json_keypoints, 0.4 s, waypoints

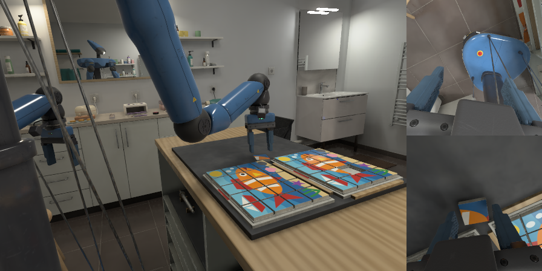R 435 -452 914, -8 -5 -100, 30 -96 3, 56. L 235 217 911, 0 0 -100, 0 -100 0, 94. Base. Camera -368 -460 1172, 93 25 -25, 25 -97 -6
{"right": {"points": [444.8, -445.6, 1033.4, 424.2, -415.4, 912.9, 446.6, -487.9, 914.8]}, "left": {"points": [235.2, 217.0, 1031.0, 235.1, 159.6, 911.2, 235.3, 273.6, 910.8]}, "base": [0.0, 0.0, 0.000]}

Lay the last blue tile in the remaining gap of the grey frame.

{"right": {"points": [449.4, -447.2, 1013.0, 425.6, -414.9, 893.8, 448.2, -487.4, 893.8]}, "left": {"points": [235.0, 217.2, 1031.0, 235.0, 159.8, 911.2, 235.1, 273.8, 910.8]}}
